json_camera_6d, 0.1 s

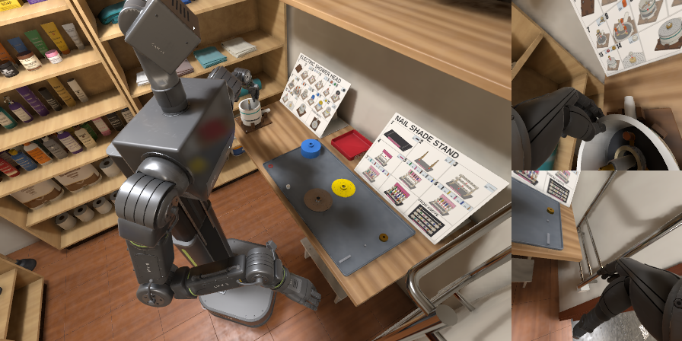R 126 351 723, 11 65 75, 96 14 -26, 81, tips 13 -10 103, 18 89 104, 3 90 105, -11 90 102, -24 88 86. L -5 -402 1415, 4 72 69, -48 62 -62, 0, tips 12 -33 104, 20 -45 105, 5 -46 105, -9 -35 47, -18 -35 43. Base. Camera 925, -11 -65 -75
{"right": {"position": [0.126, 0.351, 0.723], "rotation": [0.273, -0.748, 0.604, 0.955, 0.137, -0.262], "gripper": 0.081, "thumb": [0.013, -0.010, 0.103], "index": [0.018, 0.089, 0.104], "middle": [0.003, 0.090, 0.105], "ring": [-0.011, 0.090, 0.102], "little": [-0.024, 0.088, 0.086]}, "left": {"position": [-0.005, -0.402, 1.415], "rotation": [0.877, 0.305, -0.372, -0.479, 0.622, -0.620], "gripper": 0.000, "thumb": [0.012, -0.033, 0.104], "index": [0.020, -0.045, 0.105], "middle": [0.005, -0.046, 0.105], "ring": [-0.009, -0.035, 0.047], "little": [-0.018, -0.035, 0.043]}, "base": [0.000, 0.000, 0.000]}

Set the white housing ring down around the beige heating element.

{"right": {"position": [0.126, 0.352, 0.723], "rotation": [0.273, -0.749, 0.604, 0.955, 0.138, -0.261], "gripper": 0.081, "thumb": [0.013, -0.010, 0.103], "index": [0.018, 0.089, 0.104], "middle": [0.003, 0.090, 0.105], "ring": [-0.011, 0.090, 0.102], "little": [-0.024, 0.088, 0.086]}, "left": {"position": [-0.004, -0.400, 1.416], "rotation": [0.878, 0.309, -0.367, -0.478, 0.617, -0.625], "gripper": 0.000, "thumb": [0.019, -0.070, 0.078], "index": [0.015, -0.024, 0.094], "middle": [0.004, -0.026, 0.093], "ring": [-0.008, -0.035, 0.047], "little": [-0.018, -0.035, 0.043]}, "base": [0.000, 0.000, 0.000]}
